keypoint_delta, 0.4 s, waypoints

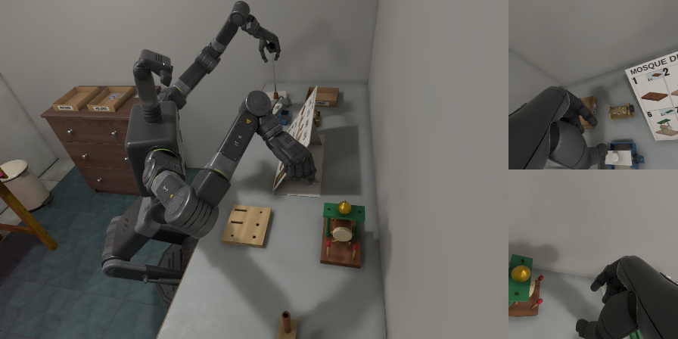R 55 585 620, 8 99 -14, 73 -15 -67, 28, tips 15 17 125, 15 77 125, 6 43 74, -10 40 66, -21 39 59. L 8 542 1338, 0 100 0, -98 0 -20, 16, tips 15 -25 124, 15 -69 126, 6 -43 74, -10 -40 66, -21 -39 60. Base. Camera 925, -8 66 75, 99 12 0

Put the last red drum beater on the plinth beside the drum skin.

R486475507501502500508498495t500500500i500500500m500500500r500501499l500500500 L501500500494500500503501501t500499500i499501500m500499500r500500500l500500500 B500500500
